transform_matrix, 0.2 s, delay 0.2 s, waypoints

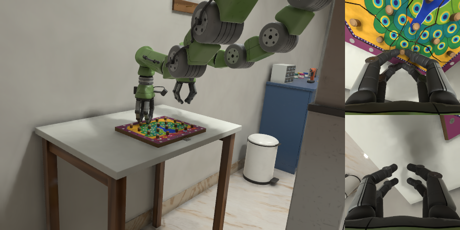R 621 -291 73, 0 0 -100, 50 87 0, 19, tips 19 -18 146, 18 18 147, -18 18 147, -18 -18 147. L 595 1 31, 0 0 -100, -48 88 0, 9, tips 18 11 146, 18 -13 147, -18 -7 147, -18 5 147. Base. Camera -235 803 363, 62 -74 -26, -75 -66 7
right matrix: -0.866 0.500 0.000 0.621 0.500 0.866 -0.002 -0.291 -0.001 -0.001 -1.000 0.073; gripper: 0.019; thumb: 0.019 -0.018 0.146; index: 0.018 0.018 0.147; middle: -0.018 0.018 0.147; ring: -0.018 -0.018 0.147
left matrix: -0.876 -0.482 0.000 0.595 -0.482 0.876 0.002 0.001 -0.001 0.002 -1.000 0.031; gripper: 0.009; thumb: 0.018 0.011 0.146; index: 0.018 -0.013 0.147; middle: -0.018 -0.007 0.147; ring: -0.018 0.005 0.147
base: 0.000 0.000 0.000

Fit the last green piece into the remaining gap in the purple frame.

right matrix: -0.866 0.500 0.000 0.622 0.500 0.866 -0.001 -0.291 -0.001 -0.001 -1.000 0.073; gripper: 0.020; index: 0.018 0.017 0.146; middle: -0.018 0.017 0.147
left gripper: 0.015; thumb: 0.018 0.015 0.146; index: 0.018 -0.017 0.147; middle: -0.018 -0.011 0.147; ring: -0.018 0.009 0.147
